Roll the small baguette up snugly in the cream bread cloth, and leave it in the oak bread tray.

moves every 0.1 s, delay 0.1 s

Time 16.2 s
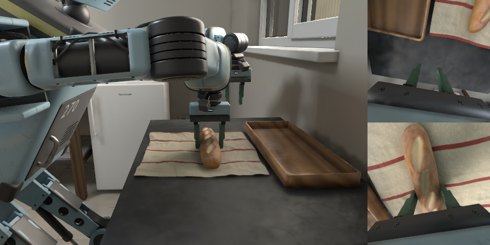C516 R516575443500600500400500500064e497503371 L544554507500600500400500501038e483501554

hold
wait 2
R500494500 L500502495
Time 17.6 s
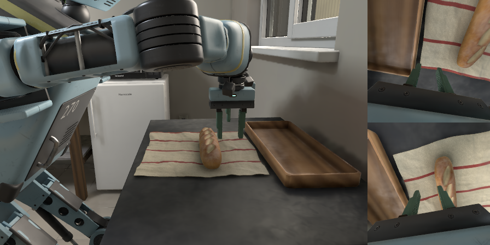C516 R531563426500600500400500500044e494498359 L541564479500600500400500500038e492505538

R521521477e499512493 L498521487
R514524487 L499521493
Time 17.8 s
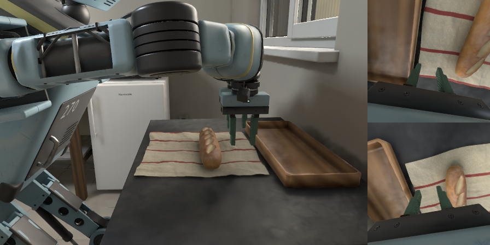C516 R537566419500600500400500500039e493500356 L541568474500600500400500500038e493507534

R509525493 L499519498
R505520497 L500514500
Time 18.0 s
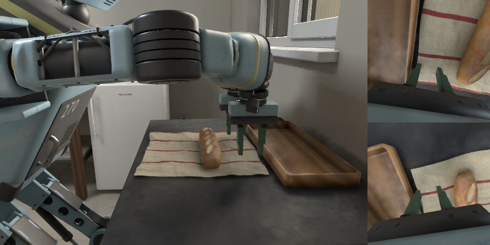C516 R541571416500600500400500500039e494503356 L541573472500600500400500500038e494509533

R502515499 L500510500
R500510500 L500510501
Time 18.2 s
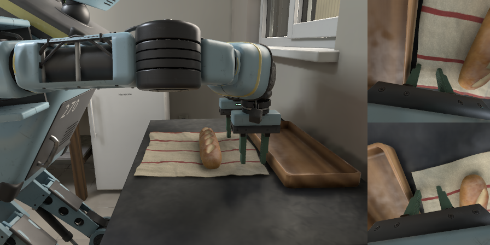C516 R542576415500600500400500500039e494506356 L541575472500600499400500500038e494511533

R501506500 L500512501
R501503501500500500497
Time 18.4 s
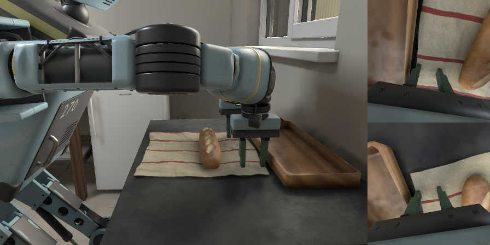C516 R541578415500600500400500500039e494507356 L541575472500600499400500500038e494511533

R501503501500500500496
hold
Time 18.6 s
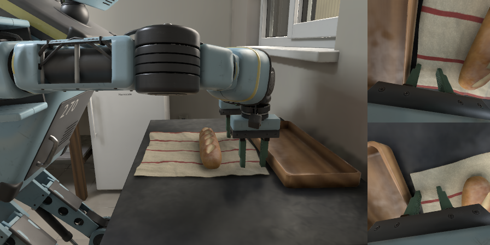C516 R542578415500600500400500500036e494507356 L541575472500600499400500500038e494511533

R501503500501500501503
hold
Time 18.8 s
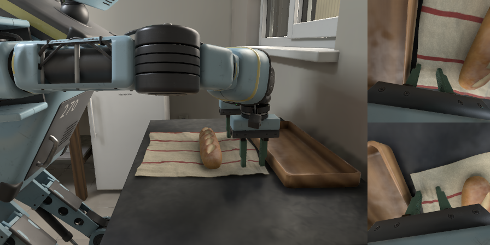C516 R542578415501600499400501500035e494507356 L541575472500600499400500500038e494511533

R501503500500500500500
hold
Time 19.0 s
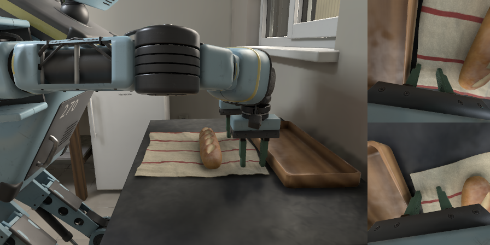C516 R542578415500600500400500500038e494507356 L541575472500600499400500500038e494511533

hold
R499503500500500501493 L498511501501500500493
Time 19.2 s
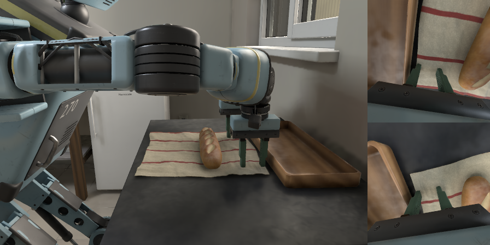C516 R542578415501600500400501500038e494507356 L541575472500600499400500500038e494511533

R498503500 L497511501
R497503500500500500493 L496510501500500500493
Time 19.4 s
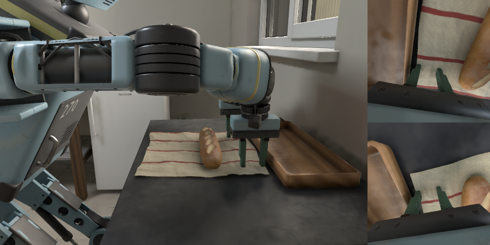C516 R541578415500600500400500500037e494507356 L541575472500600500400500500032e494511533

R497503500500500500493 L495509501500500501500
R496503500 L496508501500500501493
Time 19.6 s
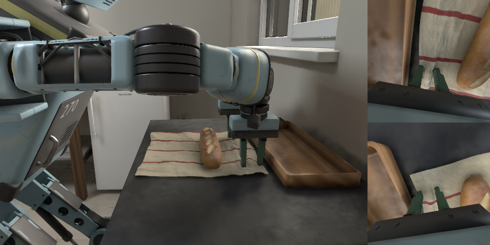C516 R541578415501600500400501500030e494507356 L540575472501600500400501500025e494511533

R496503500500500501493 L495508501
R496503500 L495507501501500501493
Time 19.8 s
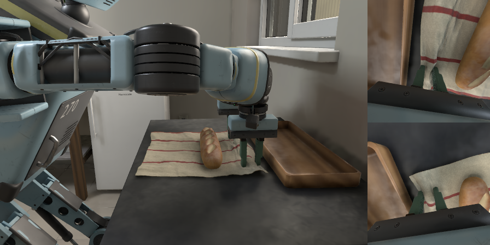C516 R540578415501600500400501500024e494507355 L539575472501600499400501500019e494511534

R496503500500501501493 L494506501501500501500
R496503500 L495505502500500501496
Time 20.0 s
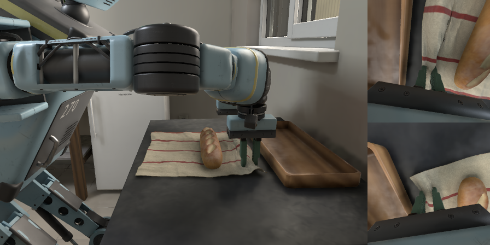C516 R539578415501600500400501500017e493507355 L539575472501600500400501500012e494511534

R496503500500500500496 L495505502500500501500
R495503500 L495504501500500501497
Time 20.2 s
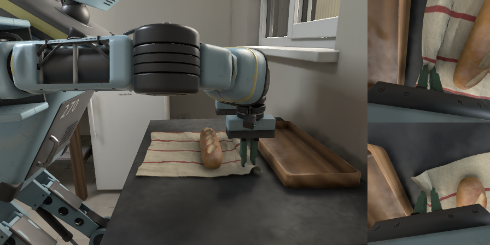C516 R539578415500600500400500500011e493507354 L538575472501600500400501500006e493511535

R496503500500500501500 L495503501
R497503500 L497503501
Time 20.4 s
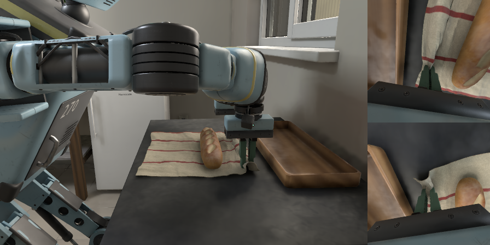C516 R538578415501600500400501500008e493506354 L537575472501600499400501500002e493511535

R498503500500500501497
R499503499500500501504 L499503501501500501497
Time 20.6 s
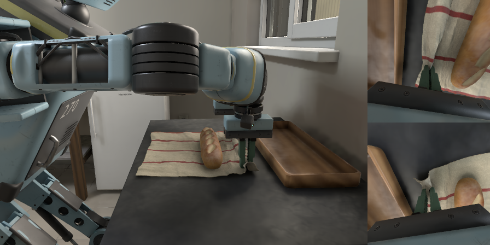C516 R537578415501600500400501500008e493506354 L536575472501600499400501500002e493511535

R499503499500500501504
hold
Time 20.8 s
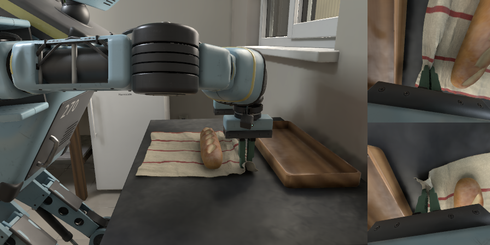C516 R537578415500600500400500500006e493506354 L536575472501600500400501500002e493511535

L499503501500500500504
hold
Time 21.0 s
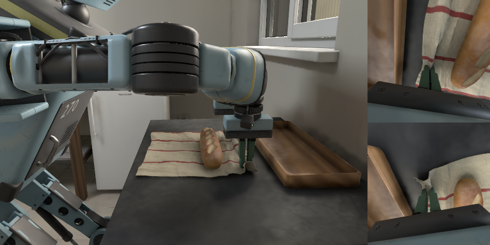C516 R537578415500600500400500500007e493506353 L536575472500600500400500500002e493511535

hold
hold
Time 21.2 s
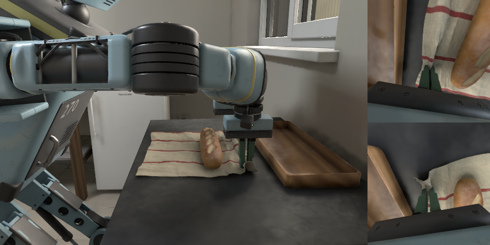C516 R537578415500600500400500500007e493506353 L536575472501600500400501500002e493511536

R498499500 L498499501
R497494500 L497494501
R495485500500500499500 L495486501
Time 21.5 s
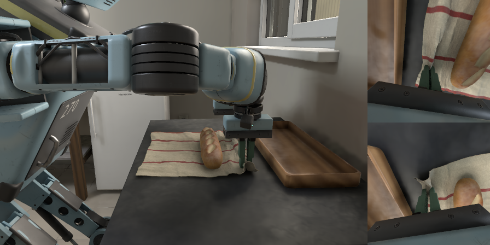C516 R537578415500600500400500500007e493506353 L536575472501600500400501500002e493511536

R492478500500500498500 L492479500500500499500
R487476500500500496500 L488477500500500496500e496483509
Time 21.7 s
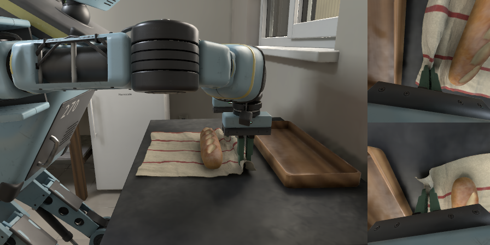C516 R536575415501600500400501500007e493505352 L535573472501600500400501500002e493509536

R482478500500500494500 L484478501500500493500e494483513
R478482499499500490500e490482484 L479483500500500490500
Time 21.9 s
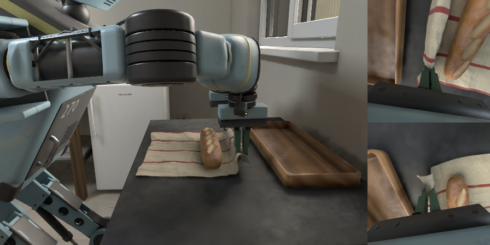C516 R533569415503600500400503500007e491502350 L533567472504600500400504500002e492506538

R476487500499500487500e489483483 L477488500500500487500
R477493500499501485500e491488487 L479492501500500485500
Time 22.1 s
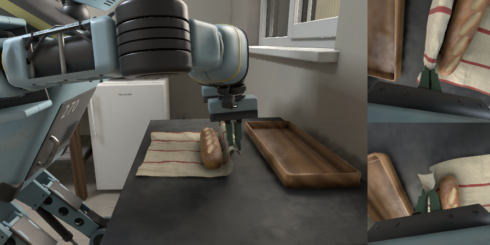C516 R529565415511599500401511500007e489498346 L528563472511599500401511500002e490503542

R479498499499501484500e493493490 L481497501500500484500
R481501499500500484500e494494492 L483499500499501484500
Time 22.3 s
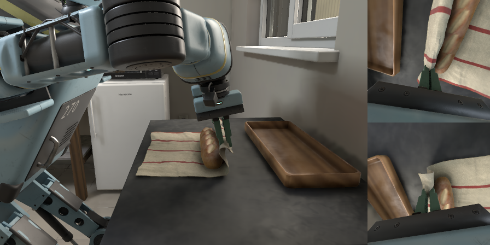C516 R523563415523597499403523500007e487495343 L523562472523597500403523500002e488501546

R481505500500500484500 L483503500500501484500
R483507500499500485500 L485504500500500485500
